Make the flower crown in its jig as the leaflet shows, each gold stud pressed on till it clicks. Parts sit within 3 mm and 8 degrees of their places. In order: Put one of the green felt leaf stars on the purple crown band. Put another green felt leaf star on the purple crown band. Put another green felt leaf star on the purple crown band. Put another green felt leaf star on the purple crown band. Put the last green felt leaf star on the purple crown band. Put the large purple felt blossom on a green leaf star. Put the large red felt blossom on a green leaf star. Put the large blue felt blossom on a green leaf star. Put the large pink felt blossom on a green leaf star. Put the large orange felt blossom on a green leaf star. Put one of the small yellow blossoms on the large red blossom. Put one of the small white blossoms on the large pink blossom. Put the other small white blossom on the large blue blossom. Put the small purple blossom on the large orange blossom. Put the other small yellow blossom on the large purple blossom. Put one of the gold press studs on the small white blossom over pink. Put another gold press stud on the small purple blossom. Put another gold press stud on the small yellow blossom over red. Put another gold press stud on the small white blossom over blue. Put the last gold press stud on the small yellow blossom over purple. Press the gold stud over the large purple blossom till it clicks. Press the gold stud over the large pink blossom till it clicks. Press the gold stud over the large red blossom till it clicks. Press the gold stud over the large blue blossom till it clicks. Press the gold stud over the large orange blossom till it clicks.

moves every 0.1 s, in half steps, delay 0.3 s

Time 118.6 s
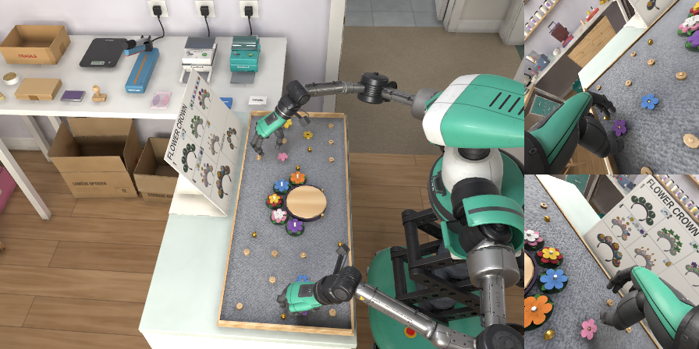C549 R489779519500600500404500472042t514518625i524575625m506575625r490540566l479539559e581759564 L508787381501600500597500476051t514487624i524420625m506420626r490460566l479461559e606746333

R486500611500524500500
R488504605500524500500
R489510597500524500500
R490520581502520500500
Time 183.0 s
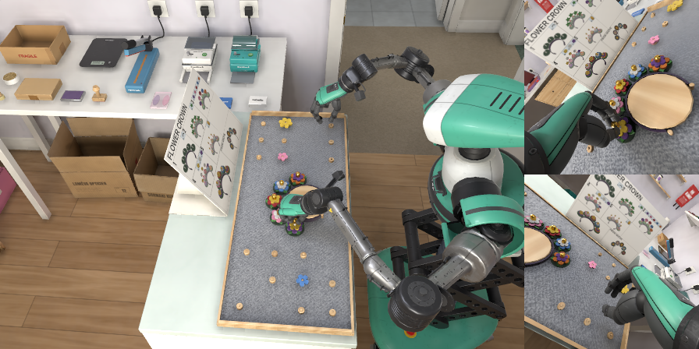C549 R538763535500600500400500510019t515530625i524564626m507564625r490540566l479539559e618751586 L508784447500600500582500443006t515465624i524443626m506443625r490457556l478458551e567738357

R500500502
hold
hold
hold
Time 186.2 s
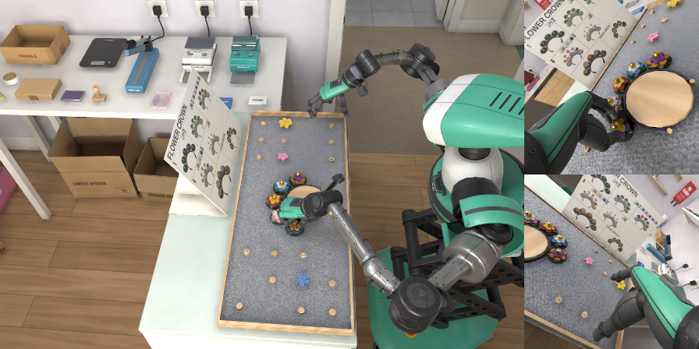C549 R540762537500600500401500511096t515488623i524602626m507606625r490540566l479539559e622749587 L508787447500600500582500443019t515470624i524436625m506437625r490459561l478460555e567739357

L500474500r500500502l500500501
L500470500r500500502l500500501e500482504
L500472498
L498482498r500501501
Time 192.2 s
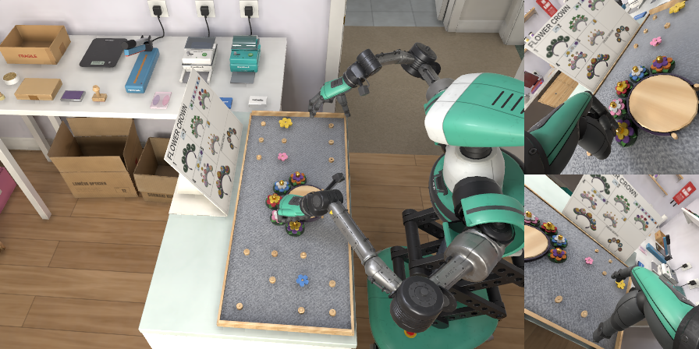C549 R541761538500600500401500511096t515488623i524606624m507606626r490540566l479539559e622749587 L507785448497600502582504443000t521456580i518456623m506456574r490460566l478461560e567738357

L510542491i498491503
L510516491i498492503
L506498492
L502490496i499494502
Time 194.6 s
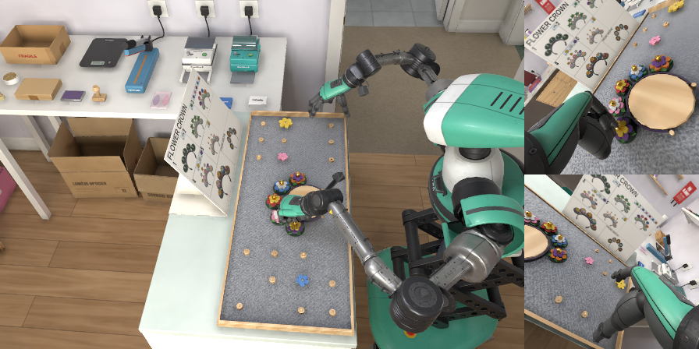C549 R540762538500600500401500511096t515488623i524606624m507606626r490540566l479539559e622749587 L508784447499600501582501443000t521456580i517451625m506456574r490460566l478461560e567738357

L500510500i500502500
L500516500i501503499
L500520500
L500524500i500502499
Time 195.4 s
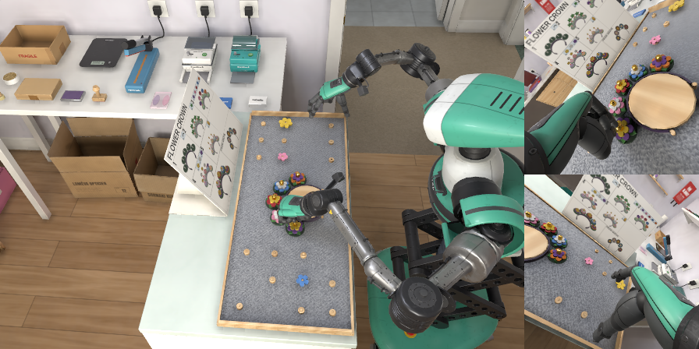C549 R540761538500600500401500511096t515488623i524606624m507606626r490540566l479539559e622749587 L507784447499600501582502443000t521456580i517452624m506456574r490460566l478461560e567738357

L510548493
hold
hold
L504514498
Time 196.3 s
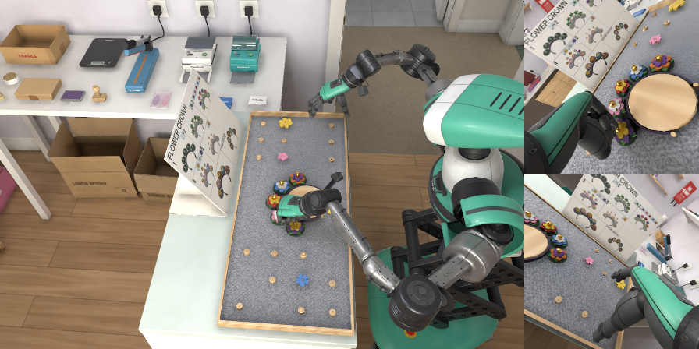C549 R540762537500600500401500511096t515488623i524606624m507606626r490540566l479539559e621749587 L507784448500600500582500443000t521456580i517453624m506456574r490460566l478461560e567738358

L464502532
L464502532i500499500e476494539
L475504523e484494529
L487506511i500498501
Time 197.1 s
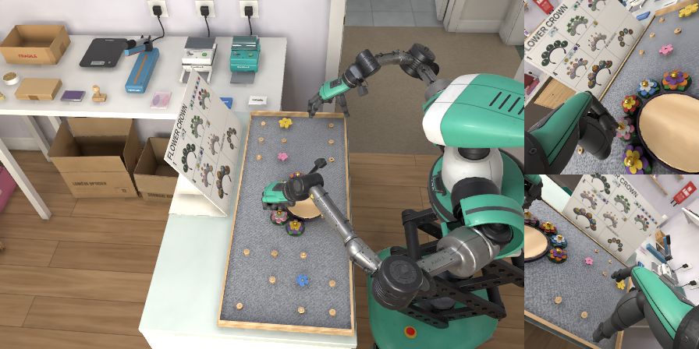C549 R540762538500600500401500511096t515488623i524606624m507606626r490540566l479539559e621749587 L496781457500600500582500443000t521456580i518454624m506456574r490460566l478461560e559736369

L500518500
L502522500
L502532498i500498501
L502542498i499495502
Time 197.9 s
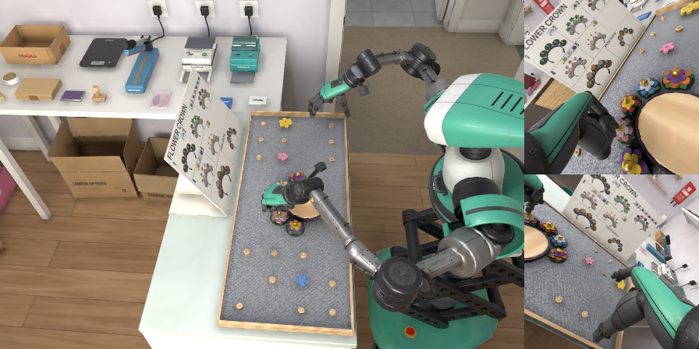C549 R541761537500600500401500511096t515488623i524606624m507606626r490540566l479539559e622749587 L496784458498600502582503443000t521457580i518456623m506456574r490460566l478461560e559738369

Li499494502
Li499493503
L506554496i499492503
L502524498
L500494502i498489503e497486510
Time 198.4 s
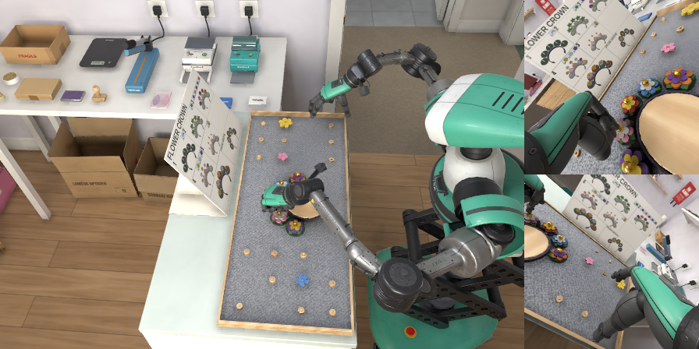C549 R541761537500600500401500511096t515488623i524606624m507606626r490540566l479539559e622749587 L495784458497600503582504443000t521457581i518458622m506456574r490460566l478461560e559738369

L497480510i498489503
L495470520i498491503
L496480534i500499500
L495492546i500503499
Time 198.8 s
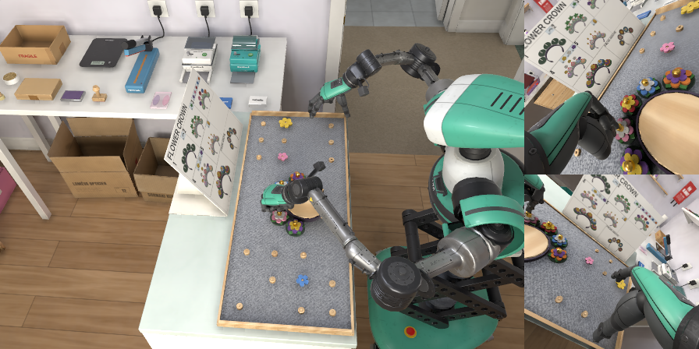C549 R540762537500600500401500512096t515488623i524606624m507606626r490540566l479539559e622749587 L496784458500600501582500443000t521456580i518453624m506456574r490460566l478461560e559738370

L491500551i501505499
L491502549i501503499
L494506536i500501500
L497510518
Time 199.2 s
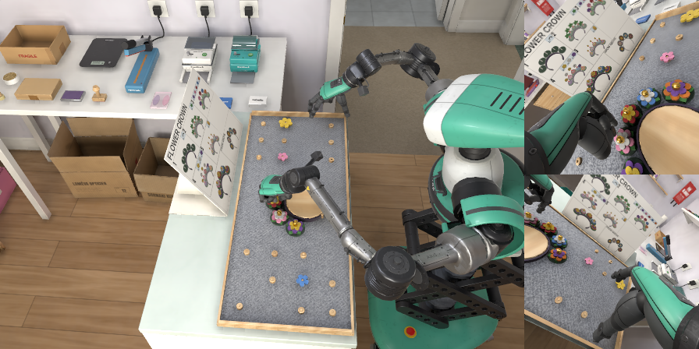C549 R540761537500600500401500511096t515488623i524606624m507606626r490540566l479539559e622749587 L494780464500600500582500443000t521456580i517449625m506456574r490460566l478461560e556735376

L500510506i499498501
L500512500
L500514500e500498500
L500516500
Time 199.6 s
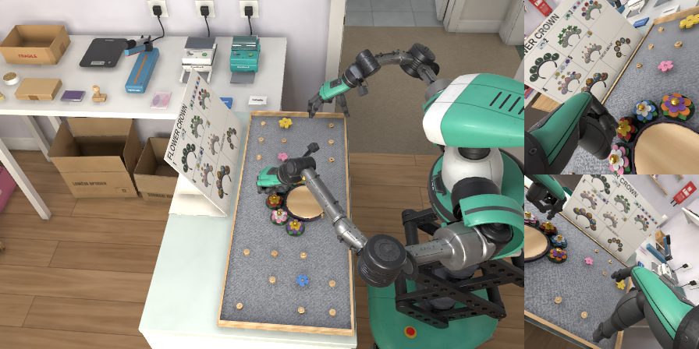C549 R540761538500600500401500511096t515488623i524606624m507606626r490540566l479539559e622749587 L493781472500600500582500443000t521456580i517453624m506456574r490460566l478461560e553736383

L500516500
L502522498
L502532498i500501500
L502540498i500499500
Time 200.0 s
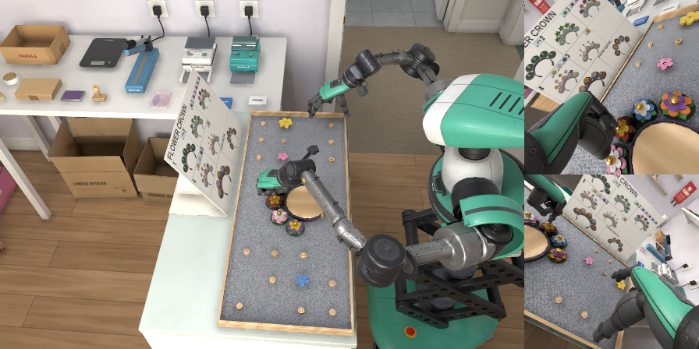C549 R540762537500600500401500511096t515488623i524606624m507606626r490540566l479539559e622749587 L493784472500600500582500443000t521456580i517452625m506456574r490460566l478461560e553736383

L502548498
L504552496i500499501
L506552494i500499500
Li500498501
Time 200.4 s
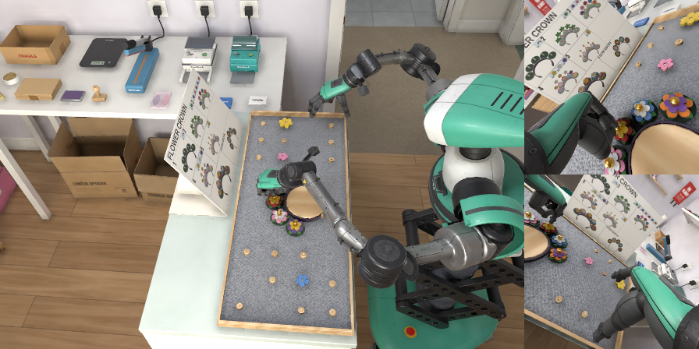C549 R541761538500600500401500512096t515488623i524606624m507606626r490540566l479539559e622749587 L492785473498600502582502443000t521456580i517452624m506456574r490460566l478461560e553737383

Li500501500
Li500499501
hold
L508528492i499497501
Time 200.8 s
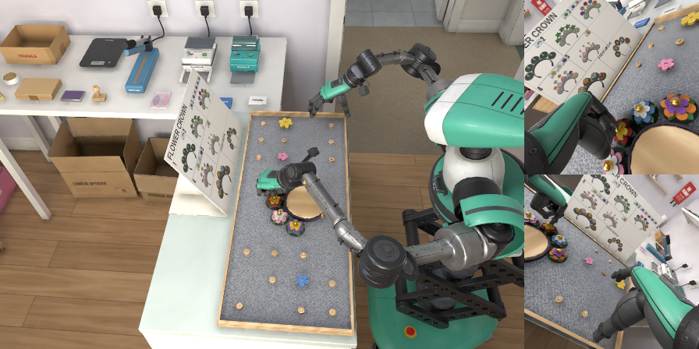C549 R541761538500600500401500511096t515488623i524606624m507606626r490540566l479539559e622749587 L492785473497600502582504443000t521456580i517453624m506456574r490460566l478461560e553738383

L508502492
L506488492
L502484494
L502486498
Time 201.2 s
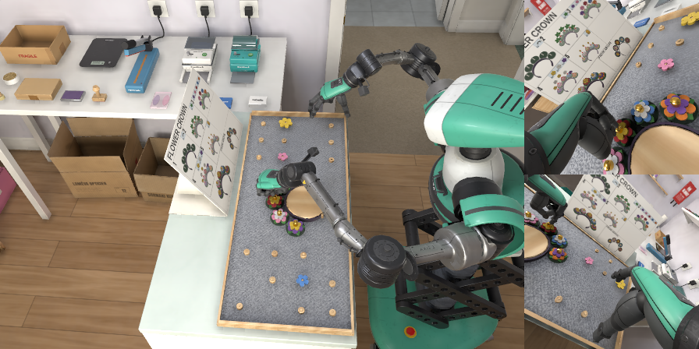C549 R541762538500600500401500512096t515488623i524606624m507606626r490540566l479539559e622749587 L492785473498600502582503443000t521456580i517452624m506456574r490460566l478461560e553738383

L502494500i500501500
L500504502e502494500
L498512500
L500518500
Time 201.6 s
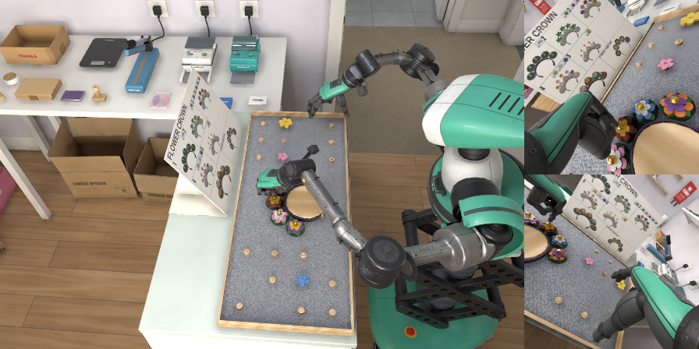C549 R540761537500600500401500511096t515488623i524606624m507606626r490540566l479539559e621749587 L493783472500600500582500443000t521456580i517451625m506456574r490460566l478461560e553736382

L502524498
L502528498i500501500
L502538498
L502548498
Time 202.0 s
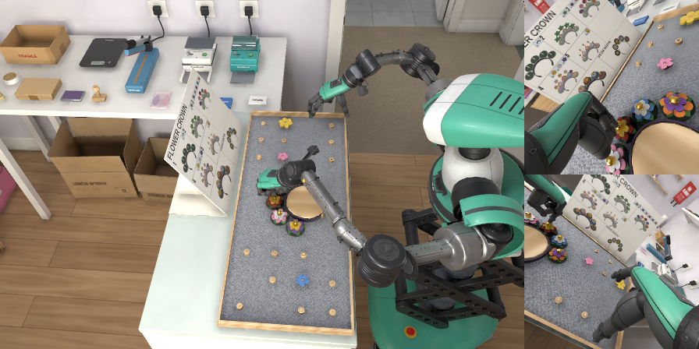C549 R540761537500600500401500511096t515488623i524606624m507606626r490540566l479539559e622749587 L493784472500600500582501443000t521456580i517452625m506456574r490460566l478461560e553736383

L504558498i500498501
L506560496i500498501
hold
Li499496501
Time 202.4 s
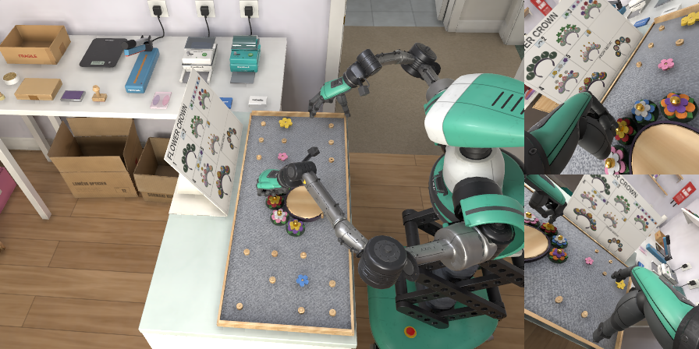C549 R541761537500600500401500511096t515488623i524606624m507606626r490540566l479539559e622749587 L492784473498600502582503443000t521456580i518455624m506456574r490460566l478461560e553737382

hold
Li499496501
L504534498i499497501
L500498500i499496502
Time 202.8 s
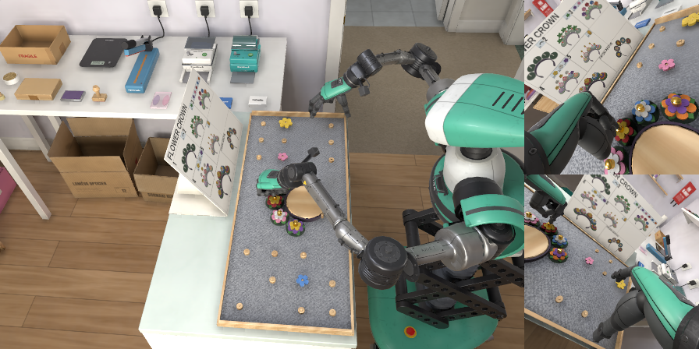C549 R541761537500600500401500511096t515488623i524606624m507606626r490540566l479539559e622749587 L492785473497600503582504443000t521457580i518456623m506456574r490460566l478461560e553738382

L500480508e499480514
L505472516i499494502
L516474527i500498501
L524488539i500501500
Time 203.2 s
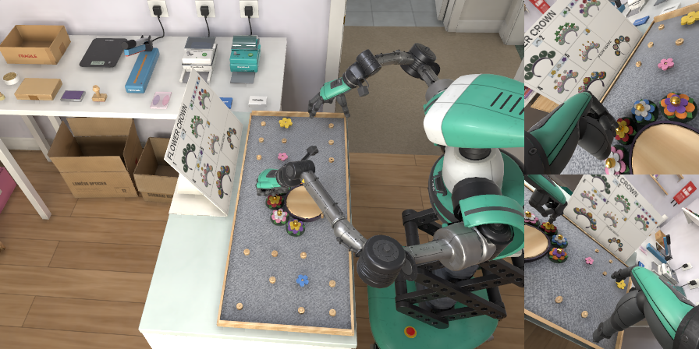C549 R540762537500600500401500512096t515488623i524606624m507606626r490540566l479539559e622749587 L492784473500600501582500443000t521456580i517454624m506456574r490460566l478461560e553737383

L525496547
L525502551
L520504539
L513508521
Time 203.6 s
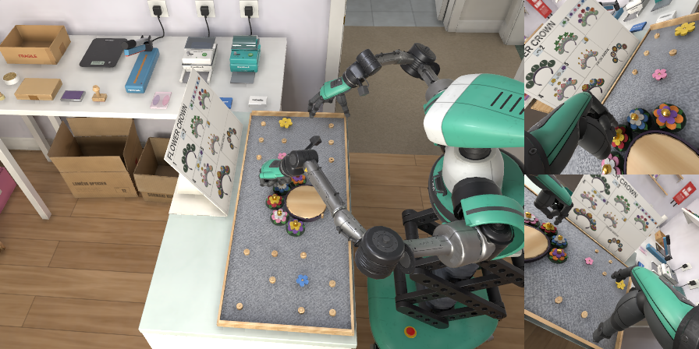C549 R540761537500600500401500511096t515488623i524606624m507606626r490540566l479539559e622749587 L495780479500600500582500443000t521456580i517451625m506456574r490460566l478461560e552734387

L506510508
L502512502
L500514500
L500516500
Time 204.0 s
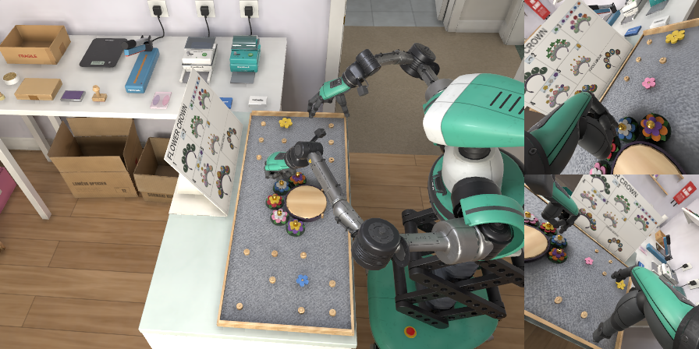C549 R540761538500600500401500511096t515488623i524606624m507606626r490540566l479539559e622749587 L499781486500600500582500443000t521456580i517453624m506456574r490460566l478461560e551734393

L500518500
L500520500
L502528498e498504502
L502538498
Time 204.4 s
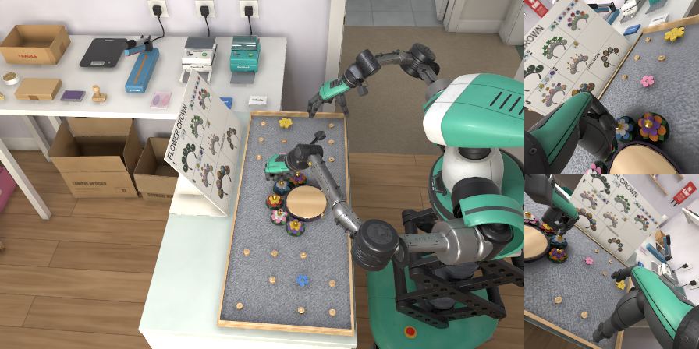C549 R540761538500600500401500511096t515488623i524606624m507606626r490540566l479539559e622749587 L499784487500600500582500443000t521456580i517453624m506456574r490460566l478461560e551735393

L502548498
L502554496i500497501
L504558494i499497501
hold
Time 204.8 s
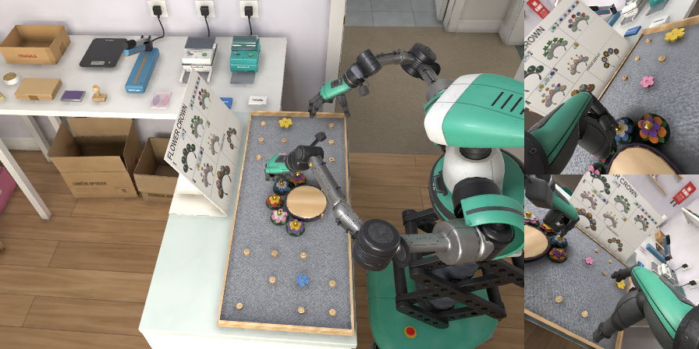C549 R541761538500600500401500512096t515488623i524606624m507606626r490540566l479539559e622749587 L499784487498600502582503443000t521456580i518455624m506456574r490460566l478461560e551735393

Li499496501
Li499495502
hold
L502532496i499494502
L500500500i499494502
L502482506i499493502
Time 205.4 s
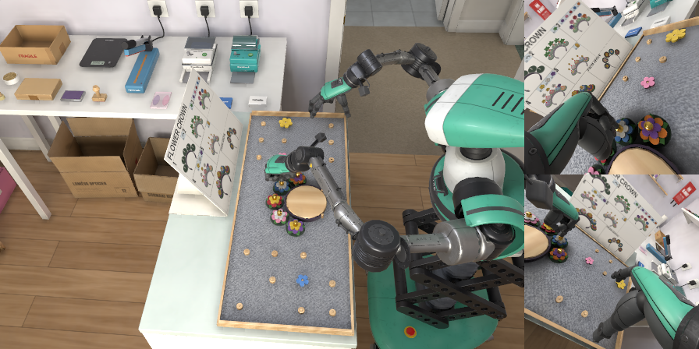C549 R541761537500600500401500511096t515488623i524606624m507606626r490540566l479539559e622749587 L498785487497600503582504443000t521457581i518456623m506456574r490460566l478461560e551736393

L511472509i499493502
L529474514i500498501e504476506
L545488520i500501500
L551498523
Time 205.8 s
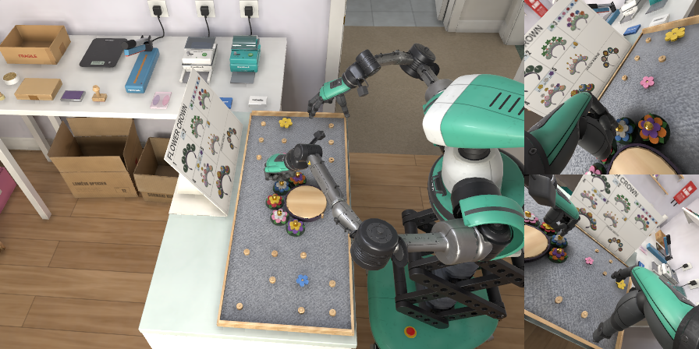C549 R540762538500600500401500511096t515488623i524606624m507606626r490540566l479539559e621749587 L498783488500600500582500443000t521456580i517452625m506456574r490460566l478461560e551735394

L551502525
L539504520
L523508511
L510510503
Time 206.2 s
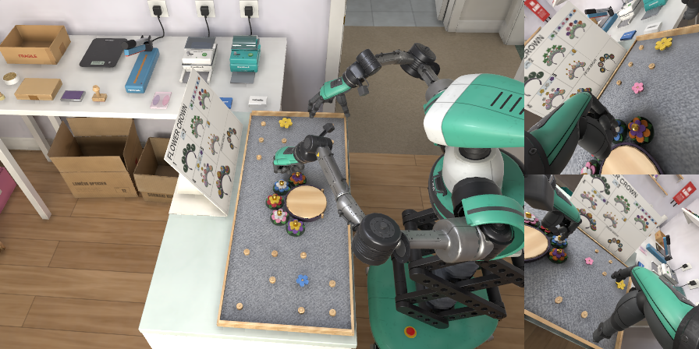C549 R540761537500600500401500511096t515488623i524606624m507606626r490540566l479539559e622749587 L507780492500600500582500443000t521456580i517452625m506456574r490460566l478461560e551732395

L504512502
L500514500
L500514500
L500516500
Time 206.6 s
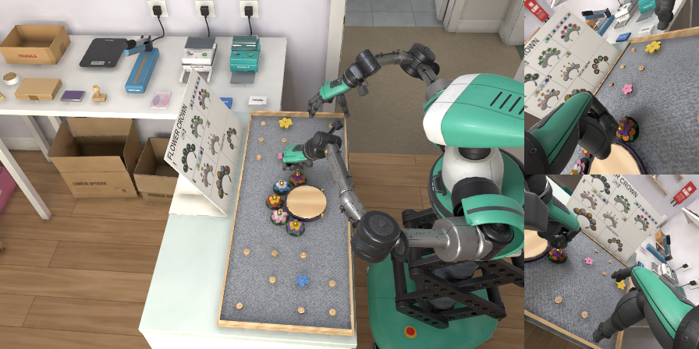C549 R540761538500600500401500511096t515488623i524606624m507606626r490540566l479539559e622749587 L512781494500600500582500443000t521456580i517453624m506456574r490460566l478461560e551732396

L500520500
L502528498
L502538498
L502546498
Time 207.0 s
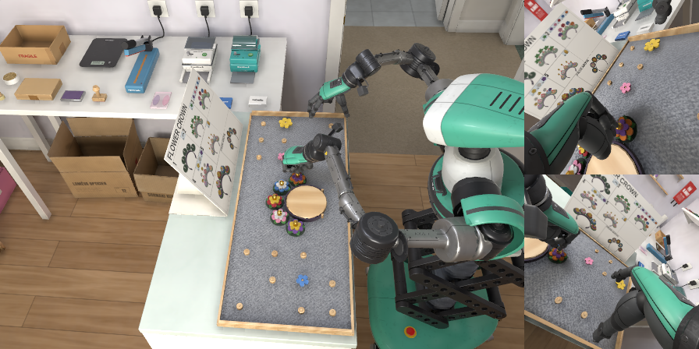C549 R540761537500600500401500511096t515488623i524606624m507606626r490540566l479539559e622749587 L512784495500600500582501443000t521456580i517454624m506456574r490460566l478461560e551733396

L502554496
L504556496
hold
hold
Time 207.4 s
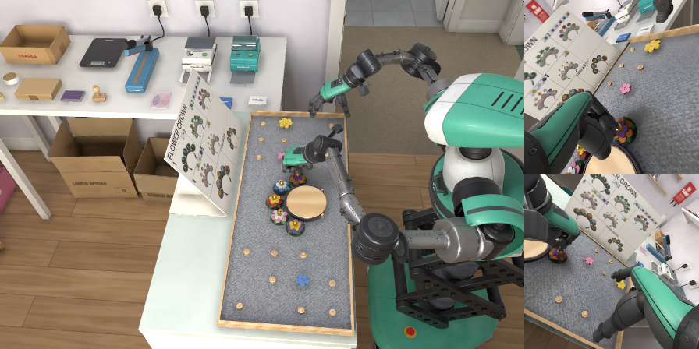C549 R541761537500600500401500511096t515488623i524606624m507606626r490540566l479539559e622749587 L512784495498600502582503443000t521456580i518455623m506456574r490460566l478461560e551734396

Li499495502
L506544494e498504504
L506518494i499494502
L504498496i499492502
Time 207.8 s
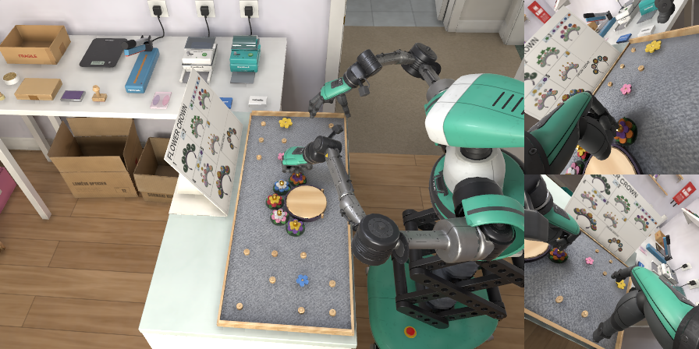C549 R541761537500600500401500511096t515488623i524606624m507606626r490540566l479539559e622749587 L512785495497600503582504443000t521457580i518456623m506456574r490460566l478461560e551734396

L502490496i499493502
L502486498i499496501
L502490498i500503499
L502500500
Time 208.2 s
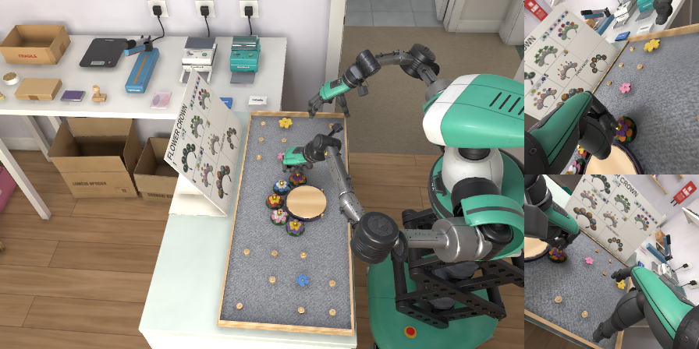C549 R540762538500600500401500512096t515488623i524606624m507606626r490540566l479539559e622749587 L512784495500600500582500443000t521456580i517450625m506456574r490460566l478461560e551733396

L500510500i501504499
L500518500i501504499
L500526500i500502500
L500532500i500499500
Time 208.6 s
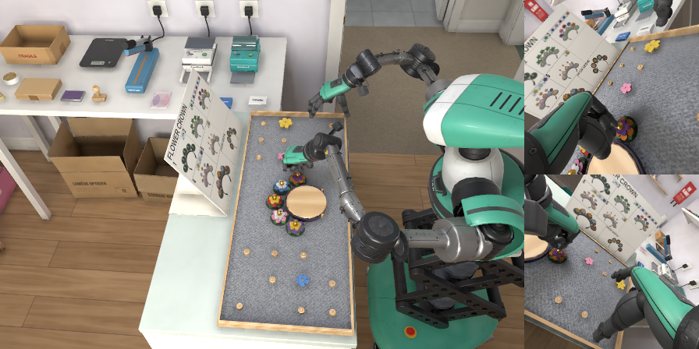C549 R540761537500600500401500511096t515488623i524606624m507606626r490540566l479539559e621749587 L513783494500600500582500443000t521456580i517451625m506456574r490460566l478461560e551732396

L502544498
L502552496i500498501
L504552496i499497501
hold
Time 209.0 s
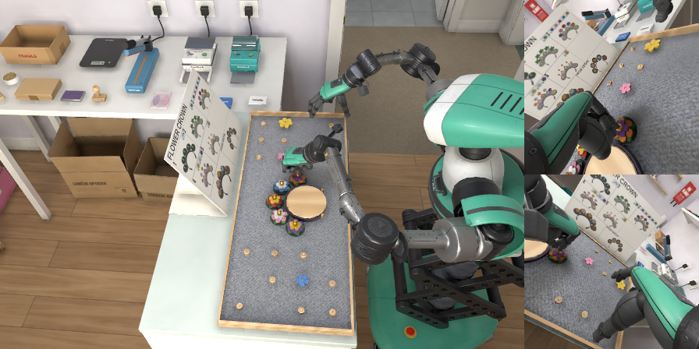C549 R541761537500600500401500511096t515488623i524606624m507606626r490540566l479539559e622749587 L512785495498600502582502443000t521457580i518456623m506456574r490460566l478461560e551733396

Li499495502
hold
L504538496496500496500i499494502e500502500
L502506492498500498500i499493502
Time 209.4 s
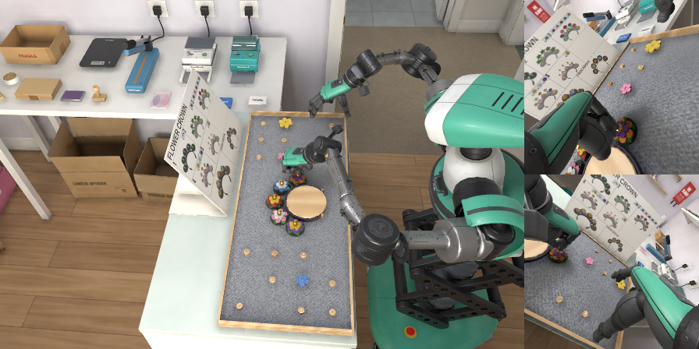C549 R541761537500600500401500511096t515488623i524606624m507606626r490540566l479539559e622749587 L512785495498600503582503443000t521457581i518457623m506456574r490460566l478461560e551734396

L501474482500498500500
L502452460i498493502
L511442437i499496501
L518450419498500498500i500498501e524478427
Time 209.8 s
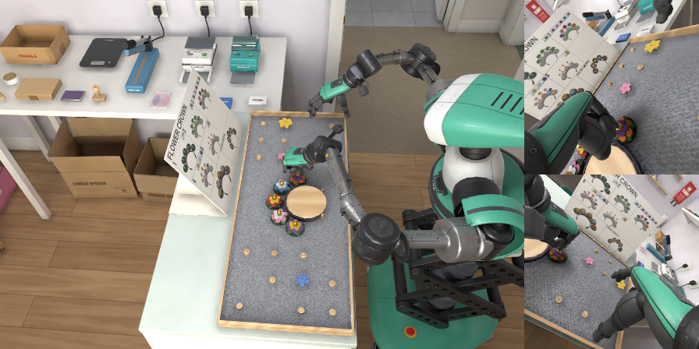C549 R540762538500600500401500512096t515488623i524606624m507606626r490540566l479539559e622749587 L512784494498600502582502443000t521457580i518454624m506456574r490460566l478461560e551733395

L519458409e530484420
L517464405498498498500e535490416
L517468405498498498500i499500500e540494420
L515470409i500501500e542498424
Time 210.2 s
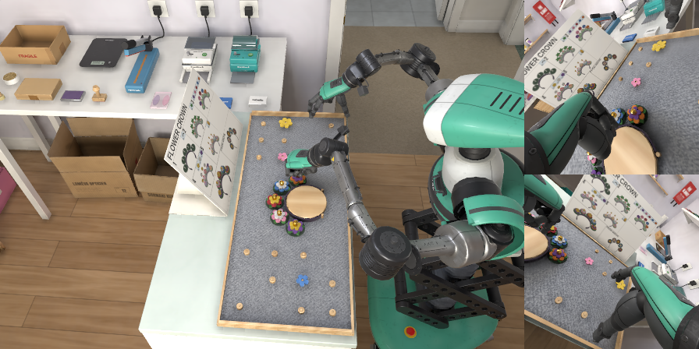C549 R540761537500600500401500511096t515488623i524606624m507606626r490540566l479539559e622749587 L514773480498600502583503444000t521456580i517453624m506456574r490460566l478461560e554729384

L515470417498498498500
L514476427
L511478439498500496500
L507480452
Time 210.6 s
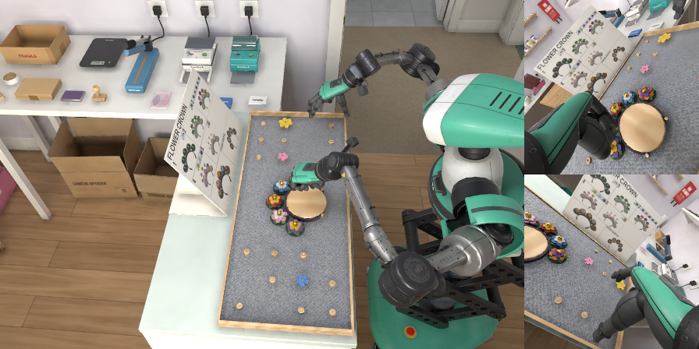C549 R540761537500600500401500511096t515488623i524606624m507606626r490540566l479539559e622749587 L518766461498600502583502445000t521456580i517452624m506456574r490460566l478461560e563728366

L506486464
L505490478
L503494488
hold
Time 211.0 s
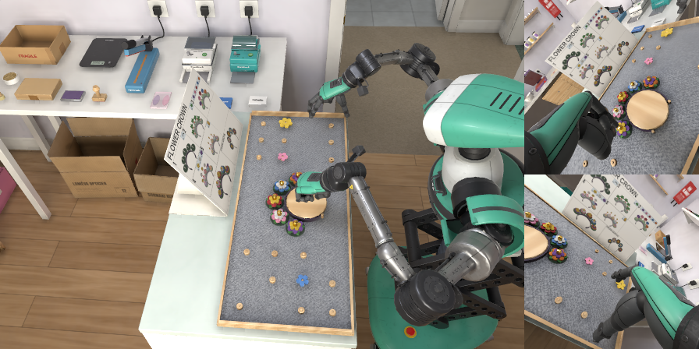C549 R540761537500600500401500511096t515488623i524606624m507606626r490540566l479539559e622749587 L520762448500600501584501445000t521456580i517453624m506456574r490460566l478461560e570729356

hold
hold
hold
hold
L500502500
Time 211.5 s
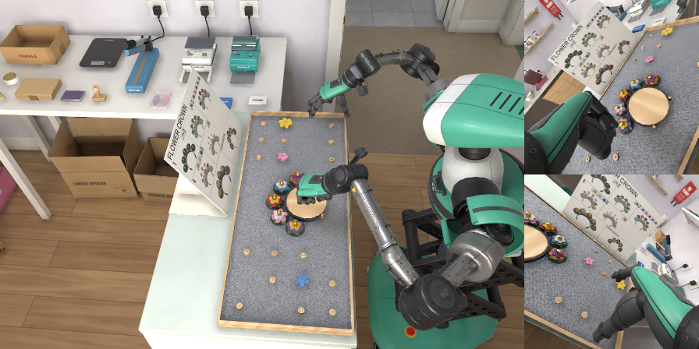C549 R540761537500600500401500511096t515488623i524606624m507606626r490540566l479539559e622749587 L521761446500600500583500445000t521456580i517453624m506456574r490460566l478461560e572729354

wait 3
Lt500500501i500498501
Lt499500512i499486503m500500508r500501503
Lt497514535i499466504m499493527r500503519l501503510
Lt495541542i502452501m498467546r498481546l500495534
Lt495553528i504455497m498443540r497447551l496464547
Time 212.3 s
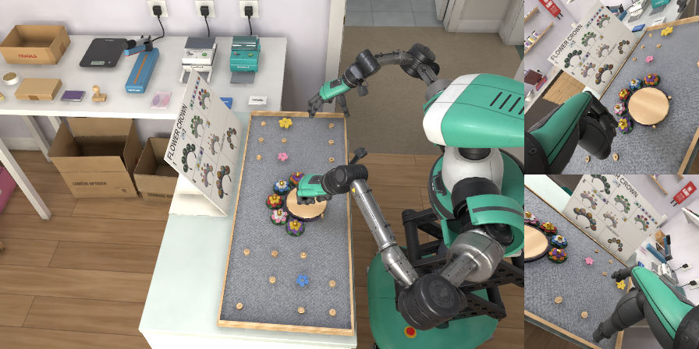C549 R540762537500600500401500511096t515488623i524606624m507606626r490540566l479539559e622749587 L520761446500600500583500445000t521456581i517451625m506456574r490460566l478461560e572729354

Li504472495m499446521r498434532l492434529
Lt499520498m500472503r500459510l496446508
Lt500507498m500489499r500482498l498473495
Lr500492498l501491496
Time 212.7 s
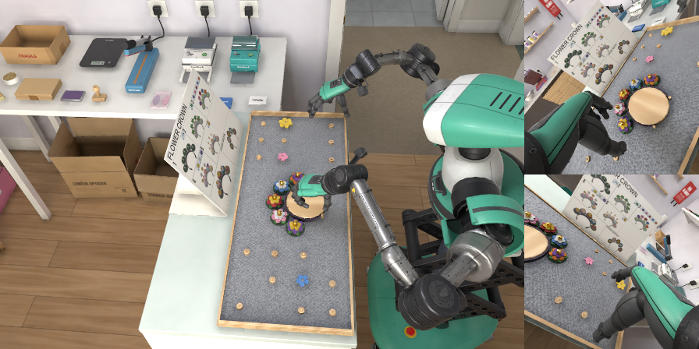C549 R540762537500600500401500511096t515488623i524606624m507606626r490540566l479539559e622749587 L520761446500600500583500445078t515500626i520401626m504414625r488427621l477441606e572729354

Lm500497500l500495497
hold
Lr500499500l499498499
hold
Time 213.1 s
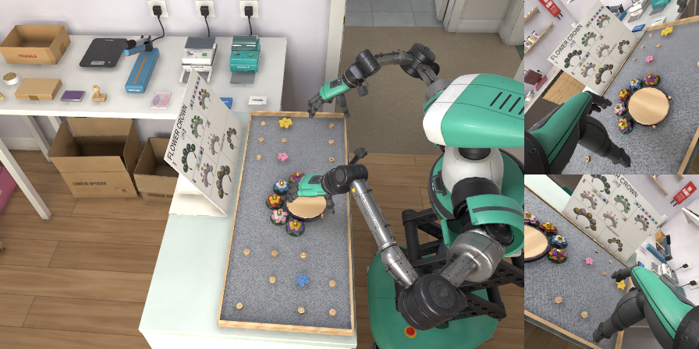C549 R540762537500600500401500511096t515488623i524606624m507606626r490540566l479539559e622749587 L520761446500600500583500445096t515512623i521398625m504395625r488395622l473398604e572729354

hold
hold
hold
hold
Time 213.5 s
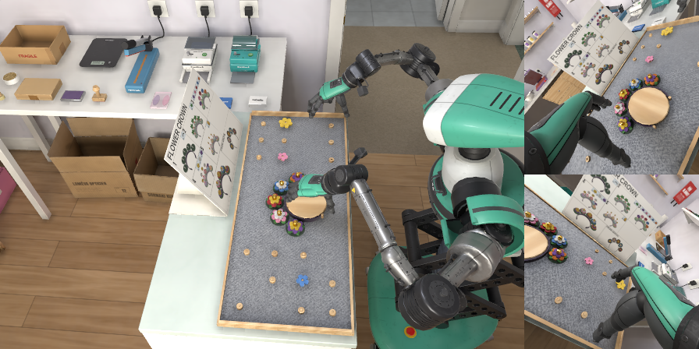C549 R540762537500600500401500511096t515488623i524606624m507606626r490540566l479539559e622749587 L520761446500600500583500445096t515512623i521398625m504394625r488393621l472396603e572729354

hold
hold
hold
hold
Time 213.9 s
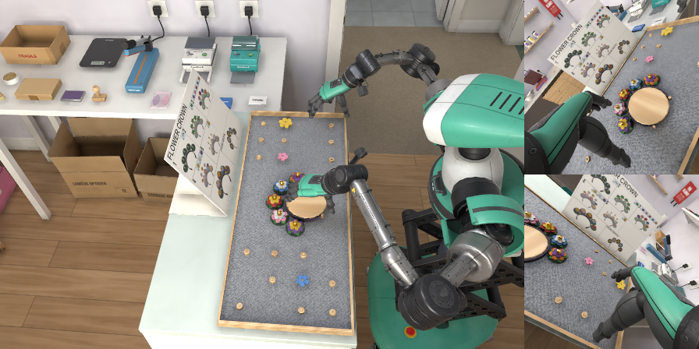C549 R540762537500600500401500511096t515488623i524606624m507606626r490540566l479539559e622749587 L520761446500600500583500445096t515512623i521398625m504394625r488393621l472396602e572729354

hold
hold
